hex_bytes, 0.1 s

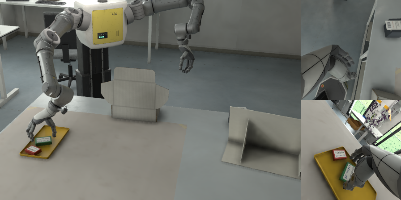R -477 928 1476, 0 100 1, -96 0 -28, 83, tips 10 1 134, 25 101 136, 6 100 136, -11 101 131. L 222 775 2020, -34 78 -53, -75 -56 -36, 24, tips 15 -30 134, 25 -71 136, 6 -71 135, -11 -71 131. Base. Camera 975, 1 44 90, 100 -3 0

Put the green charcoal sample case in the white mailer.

7FF80185080080080032A800800800800800800800800800800800800800800800800800800C4A800800800800800800800800800800800800800800800
